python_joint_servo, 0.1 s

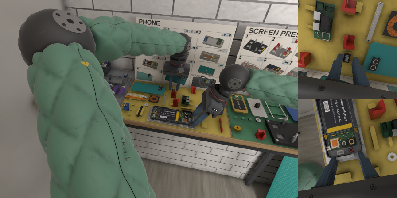R joints 94 8 -87 91 97 -71 -9, 712 290 19, -1 39 -92, 100 3 0, 46. L joints -53 139 40 84 121 -72 27, 885 400 28, 0 0 -100, -2 100 0, 22. Torso joints 443. Camera 190 362 488, 77 17 -62, 24 -97 3
right.servo_j([1.645, 0.139, -1.514, 1.591, 1.694, -1.240, -0.151])
right.gripper.move(0.046)
left.servo_j([-0.922, 2.423, 0.707, 1.458, 2.107, -1.265, 0.469])
left.gripper.move(0.022)
torso.move(0.443)

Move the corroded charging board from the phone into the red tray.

right.servo_j([1.631, 0.128, -1.510, 1.589, 1.681, -1.204, -0.141])
left.servo_j([-0.890, 2.392, 0.722, 1.492, 2.094, -1.291, 0.360])
